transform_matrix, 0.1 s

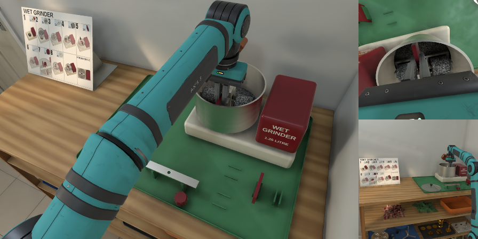R 799 119 177, -7 -2 -100, -26 96 0, 7. Base. Camera 383 -163 667, 43 50 -75, 67 -74 -10
matrix: -0.962 -0.265 -0.070 0.799 -0.264 0.964 -0.017 0.119 0.072 0.002 -0.997 0.177; gripper: 0.007
base: 0.000 0.000 0.000

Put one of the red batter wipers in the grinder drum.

matrix: -0.962 -0.265 -0.070 0.800 -0.264 0.964 -0.017 0.118 0.072 0.002 -0.997 0.171; gripper: 0.000
